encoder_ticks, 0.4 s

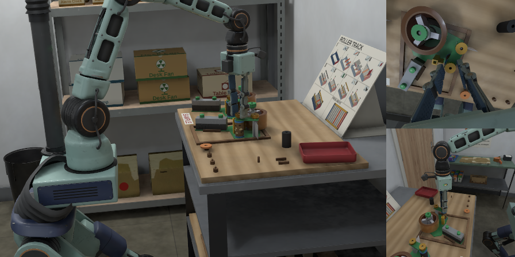R joints -27 19 -12 96 4 66 165, 490 144 110, 0 0 -100, 49 -87 0, 32. Torso joints 219. Base. Camera 160 -1558 614, 10 95 -31, 99 -12 -5
1742,2264,1914,3137,2094,2793,3923,32,219,0,0,2048

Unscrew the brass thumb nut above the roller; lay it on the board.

1743,2264,1915,3137,2093,2793,3917,14,219,0,0,2048
